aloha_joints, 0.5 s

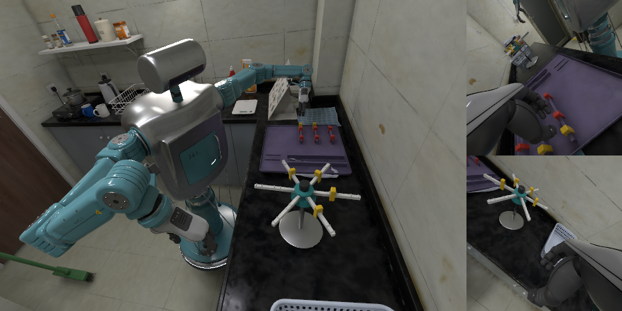R joints 101 62 -60 102 93 -97 13, 489 -309 312, -24 -9 -97, 84 47 -26, 52, tips 15 14 124, 21 80 125, 4 80 125. L joints 109 103 -107 59 130 -90 -106, 272 652 122, 0 -1 -100, -51 86 0, 23, tips 15 -28 124, 24 -66 126, 7 -66 125. Torso joints 225. Base. Camera 782 -398 766, -58 53 -62, 75 65 -14
[1.900, 1.793, -1.875, 1.033, 2.269, -1.577, -1.848, 0.23, 0.015, -0.028, 0.124, 0.024, -0.066, 0.126, 0.007, -0.066, 0.125, 1.763, 1.073, -1.040, 1.777, 1.631, -1.699, 0.222, 0.54, 0.015, 0.014, 0.124, 0.021, 0.080, 0.125, 0.004, 0.080, 0.125, 0.225, 0.000, 0.000, 0.000]

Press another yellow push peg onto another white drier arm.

[1.902, 1.740, -2.075, 0.969, 2.390, -1.478, -1.979, 0.23, 0.015, -0.028, 0.124, 0.023, -0.066, 0.126, 0.007, -0.066, 0.125, 1.759, 1.073, -1.034, 1.778, 1.630, -1.701, 0.222, 0.54, 0.015, 0.014, 0.124, 0.021, 0.080, 0.125, 0.004, 0.080, 0.125, 0.225, 0.000, 0.000, 0.000]
